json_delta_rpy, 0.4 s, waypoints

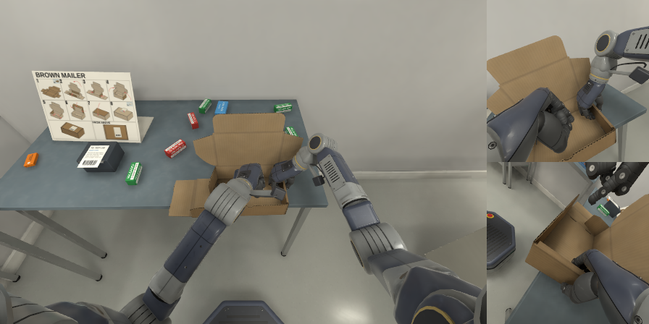R 536 -142 22, 0 -8 -100, -2 100 -8, 4, tips 15 38 123, 20 57 123, 4 58 125, -13 59 121, -28 58 109. L 466 -57 151, 20 -36 -91, -97 4 -23, 0, tips 21 -44 80, 18 -48 124, 6 -44 75, -10 -40 66, -22 -39 59. Base. Head 0 50. Camera 109 0 689, 64 0 -77, 0 -100 0

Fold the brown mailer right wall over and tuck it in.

{"right": {"position": {"x": -1.2, "y": -1.5, "z": -4.6}, "rotation": {"roll": -0.2, "pitch": 0.3, "yaw": -0.2}, "grip": 0.00, "thumb": {"thumb_x": 1.6, "thumb_y": 17.7, "thumb_z": -6.8}, "index": {"index_x": -0.3, "index_y": -7.1, "index_z": -2.5}, "middle": {"middle_x": 1.0, "middle_y": -8.2, "middle_z": -3.4}, "ring": {"ring_x": 0.9, "ring_y": -1.3, "ring_z": -0.5}, "little": {"little_x": 0.3, "little_y": -0.5, "little_z": -0.2}}, "left": {"position": {"x": 5.2, "y": -76.7, "z": -27.3}, "rotation": {"roll": 13.6, "pitch": -7.1, "yaw": -5.4}, "thumb": {"thumb_x": 0.1, "thumb_y": 0.0, "thumb_z": -0.2}, "index": {"index_x": 0.0, "index_y": 0.4, "index_z": 0.1}, "middle": {"middle_x": -0.1, "middle_y": 0.1, "middle_z": 0.1}, "ring": {"ring_x": 0.0, "ring_y": 0.3, "ring_z": 0.2}, "little": {"little_x": -0.1, "little_y": 0.5, "little_z": 0.5}}}
